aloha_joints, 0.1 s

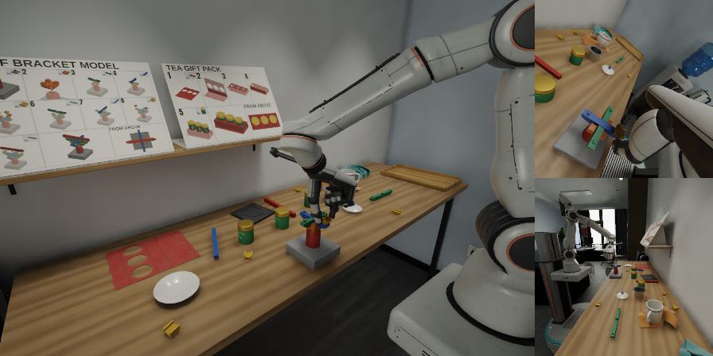R joints -31 7 117 -61 95 101, 462 95 159, -4 -1 -100, 7 -100 1, 21, tips 21 37 176, 22 97 178, 9 61 100, -14 57 87, -31 56 80. Torso joints 478. Base. Camera -29 634 536, 78 -52 -34, -56 -83 -1
[-0.542, 0.117, 2.042, -1.067, 1.653, 1.759, 0.15, 0.021, 0.037, 0.176, 0.022, 0.097, 0.178, 0.009, 0.061, 0.100, -0.014, 0.057, 0.087, -0.031, 0.056, 0.080, 0.478, 0.000, 0.000, 0.000]

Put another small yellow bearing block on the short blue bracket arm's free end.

[-0.545, 0.097, 2.017, -1.084, 1.706, 1.715, 0.18, 0.021, 0.034, 0.176, 0.021, 0.100, 0.178, 0.009, 0.061, 0.103, -0.014, 0.058, 0.092, -0.031, 0.057, 0.082, 0.478, 0.000, 0.000, 0.000]
